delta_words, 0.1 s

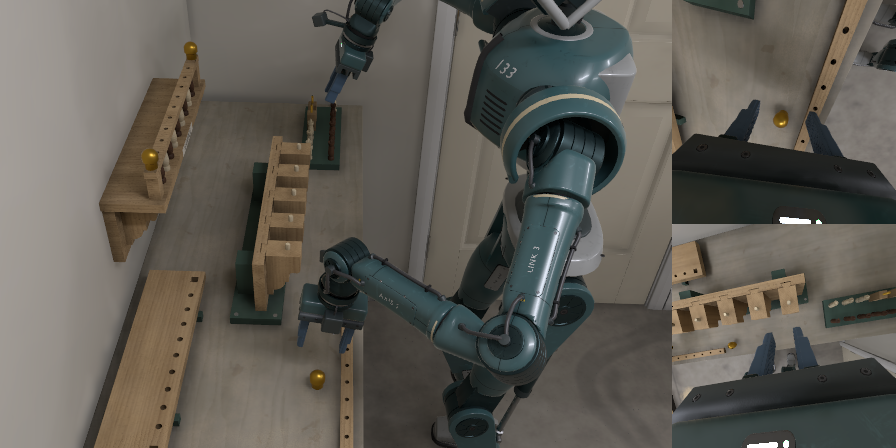R 4 799 1380, -38 92 -1, -2 0 100, 26. L -7 1020 885, -18 98 3, 98 19 -3, 65. Base. Camera 1094, 1 64 77, 100 -2 0

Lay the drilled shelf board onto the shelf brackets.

R right 11 down 12 near 6 cw 2 tipright 2 L left 44 up 26 away 1 tipaway 2 cw 1 tipleft 9 open 17 B500500500
